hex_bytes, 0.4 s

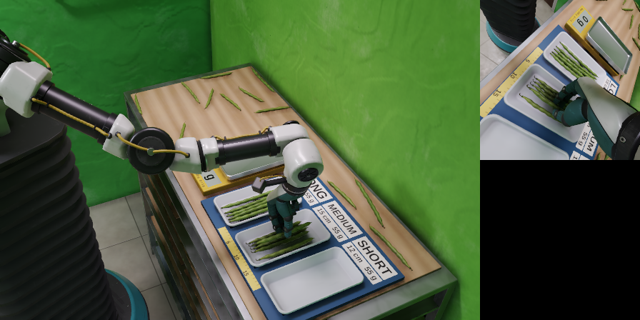R 107 908 810, 17 91 -37, -43 40 81, 7, tips 15 35 124, 24 57 126, 6 56 125, -10 41 63, -22 39 57. Base. Camera 966, 0 65 76, 100 0 0

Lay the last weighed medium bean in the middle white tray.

7F17E88B47E97FF7E4FFF800800800800800800800800800800800800800800800800800800
